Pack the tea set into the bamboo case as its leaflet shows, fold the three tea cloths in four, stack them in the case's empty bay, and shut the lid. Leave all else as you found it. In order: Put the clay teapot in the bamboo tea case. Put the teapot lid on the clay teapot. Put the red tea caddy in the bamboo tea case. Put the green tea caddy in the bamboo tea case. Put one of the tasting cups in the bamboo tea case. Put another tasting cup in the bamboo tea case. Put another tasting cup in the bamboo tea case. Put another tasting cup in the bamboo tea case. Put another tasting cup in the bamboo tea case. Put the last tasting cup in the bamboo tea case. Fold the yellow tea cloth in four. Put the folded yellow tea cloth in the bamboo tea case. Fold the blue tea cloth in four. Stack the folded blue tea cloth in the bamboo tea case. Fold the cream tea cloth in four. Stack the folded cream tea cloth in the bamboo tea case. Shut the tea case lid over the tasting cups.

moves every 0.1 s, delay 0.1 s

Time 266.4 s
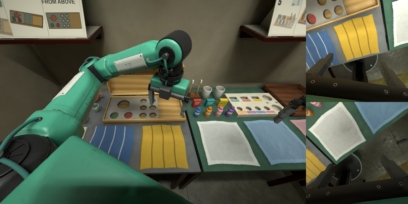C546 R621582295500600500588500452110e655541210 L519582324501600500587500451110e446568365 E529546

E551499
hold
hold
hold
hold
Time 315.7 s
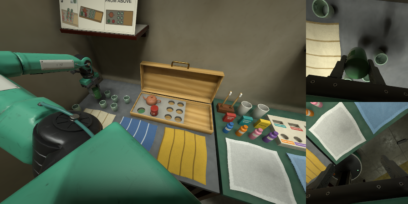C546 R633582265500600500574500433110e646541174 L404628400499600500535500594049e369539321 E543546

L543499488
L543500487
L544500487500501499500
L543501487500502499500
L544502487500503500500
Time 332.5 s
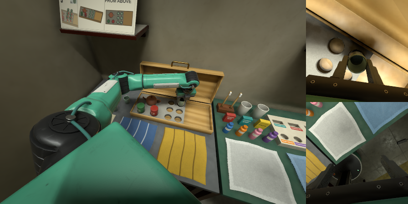C546 R633582265500600500574500433110e646541174 L548641393498597524599500511042e456590372 E543546

L499512499
L499509499
hold
hold
L500501499500500500509
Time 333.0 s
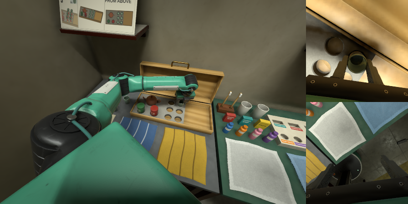C546 R633582265500600500574500433110e646541174 L548645393498597524599500510042e456591371 E543546

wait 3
L499500500
hold
hold
L499493499
L499485499
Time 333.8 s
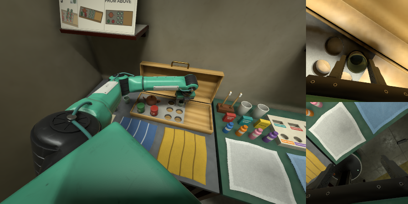C546 R633582265500600500574500433110e646541174 L548645393498597524599500510051e457591371 E543546

L497476498
L493472496
L482474491
L470479486
L461484484500499500500
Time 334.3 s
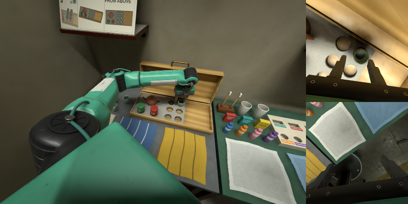C546 R632582265500600500574500433110e646541174 L543633390498597524599500510051e453587373 E543546

L458487485
L456492491500498500500
L453496498499496501500
L452500503499494501500
L452501505500494500500
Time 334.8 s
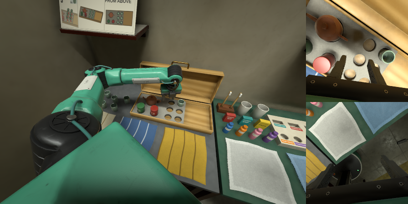C546 R633582265500600500574500433110e646541174 L521628386497597524599500515051e432582371 E543546

L452502506500494500500
L452501506500494500500
L452501506500494500500
L452501506500494500500
L452502506499494501500
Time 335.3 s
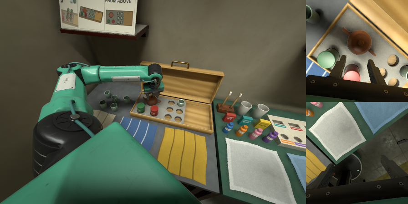C546 R633582265500600500574500433110e646541174 L496628389494597524597499525051e409574363 E543546

L453502507499494501500
L453502507500494500500
L452501507500495500500
L453502509500496500500
L455504513500497500500
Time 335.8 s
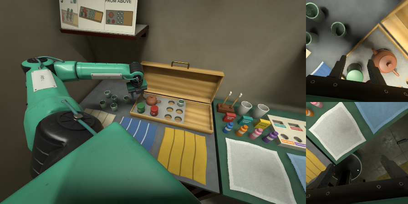C546 R633582265500600500574500433110e646541174 L474629393492597523594500534051e391562352 E543546

L456505516
L456505517
L456505518
L456506518
L456506518e488488484
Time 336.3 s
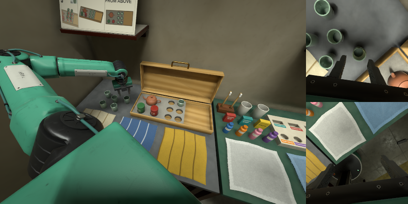C546 R633582265500600500574500433110e646541174 L449631402491597523593500536051e381550341 E543546

L457505518
L457505519500499500500
L456506519500498500506
L457508519501493500500
L459510518501489500503
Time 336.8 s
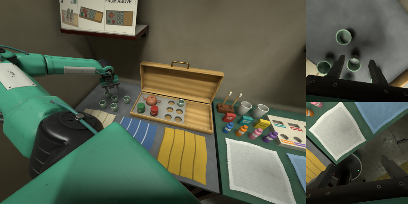C546 R633582265500600500574500433110e646541174 L426634412491597522592500538057e376545335 E543546

L467509516500489500500
L476506512500491501500
L487504505500495501500
hold
hold
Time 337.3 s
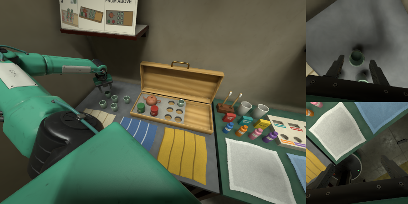C546 R633582265500600500574500433110e646541174 L413638418487597521586500552060e377544335 E543546

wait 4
L501500500
hold
hold
hold
L499505499
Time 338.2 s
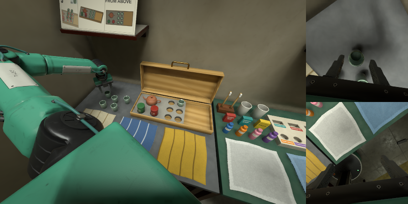C546 R633582265500600500574500433110e646541174 L414638418487597521586500551060e377545335 E543546

L499511499500499500497
L499518500
L499521501
L499519500
L500514499
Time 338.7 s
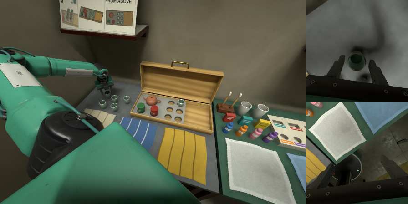C546 R633582265500600500574500433110e646541174 L413645419487597520585500552057e378547338 E543546

L499508499
hold
L499500500501500500497
hold
L500500499
